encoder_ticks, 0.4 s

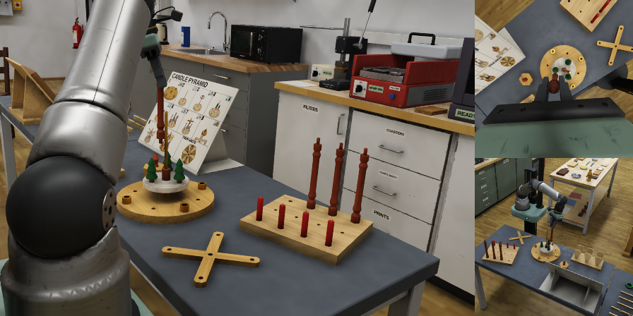R joints -50 48 22 45 -35 91 96, 447 533 315, 27 -16 -95, -50 -87 0, 19. Torso joints 503. Base. Camera -90 -484 494, 58 75 -31, 80 -60 5
1481,2598,2303,2563,1653,3078,3136,19,503,0,0,2048

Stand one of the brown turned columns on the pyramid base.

1448,2580,2301,2731,1657,2964,3255,0,502,0,0,2048
